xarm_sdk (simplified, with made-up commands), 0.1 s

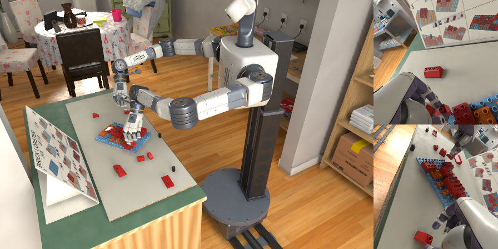R 609 -229 52, 0 0 -100, 10 100 0, 16, tips 15 24 125, 15 69 126, 6 43 74, -10 40 66, -21 39 60. L 599 104 69, 0 -1 -100, -48 -88 0, 3, tips 19 -33 125, 18 -58 126, 6 -45 63, -10 -43 56, -22 -42 51. Base. Camera 582 1146 888, -18 -79 -58, -97 23 -1
right.set_servo_cartesian([609.0, -228.6, 52.0, -180.0, 0.0, 174.4])
right.set_gripper_position(145)
right.move_thumb(14.9, 24.4, 124.5)
right.move_index(14.9, 68.5, 125.8)
right.move_middle(6.4, 43.2, 74.3)
right.move_ring(-9.6, 40.2, 66.4)
right.move_little(-21.3, 39.0, 59.8)
left.set_servo_cartesian([599.4, 104.5, 69.3, 179.8, -0.2, -28.5])
left.set_gripper_position(28)
left.move_thumb(18.6, -33.2, 124.6)
left.move_index(18.2, -58.0, 125.7)
left.move_middle(6.5, -44.8, 62.8)
left.move_ring(-9.9, -42.7, 55.9)
left.move_little(-21.6, -41.6, 51.2)
base.move(0.0, 0.0, 0.0)

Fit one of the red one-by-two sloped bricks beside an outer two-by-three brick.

right.set_servo_cartesian([608.9, -228.7, 52.2, -180.0, 0.0, 174.4])
right.set_gripper_position(147)
right.move_thumb(14.8, 24.3, 124.5)
right.move_index(14.6, 68.7, 125.7)
right.move_middle(6.4, 43.2, 74.7)
right.move_ring(-9.6, 40.2, 66.6)
right.move_little(-21.0, 39.3, 59.9)
left.set_servo_cartesian([600.3, 106.5, 65.3, 179.8, -0.1, -28.6])
left.set_gripper_position(0)
left.move_thumb(20.1, -52.3, 118.2)
left.move_index(19.2, -39.7, 118.2)
left.move_middle(6.5, -44.8, 62.7)
left.move_ring(-10.2, -42.1, 56.1)
left.move_little(-21.2, -41.4, 51.7)
